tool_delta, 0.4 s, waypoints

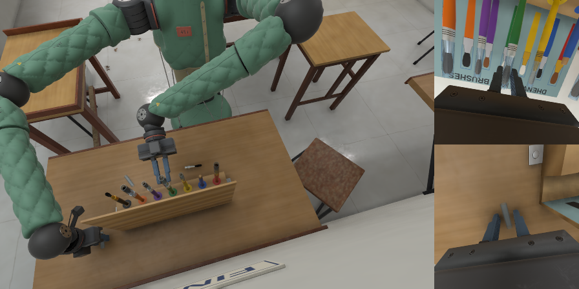R -411 792 27, 10 99 4, 94 -11 33, 29. L -168 616 193, 24 28 -93, 97 0 25, 18. Base. Camera 807, 0 89 45, 100 0 0

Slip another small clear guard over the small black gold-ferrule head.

R500500501500500500482 L504500501500500500498 B500500500
